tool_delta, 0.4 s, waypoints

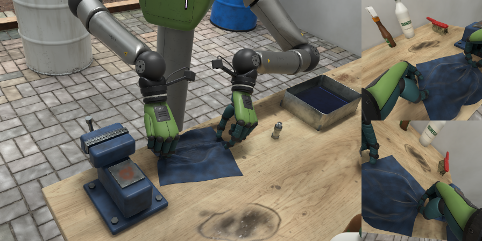R 9 588 611, -5 100 -1, 41 1 -91, 0, tips 15 39 123, 16 55 124, 6 45 63, -10 43 56, -22 42 51. L 171 587 680, -37 91 -16, -38 1 93, 19, tips 15 -23 124, 15 -70 126, 6 -44 74, -10 -40 66, -21 -39 59. Camera 1518, 5 62 79, 100 -9 0

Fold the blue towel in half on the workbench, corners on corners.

R500500500t501512495i502489495m500500501r500500500l500500500 L499495506498500504499t500500499i500500500m500500501r500500500l500500499
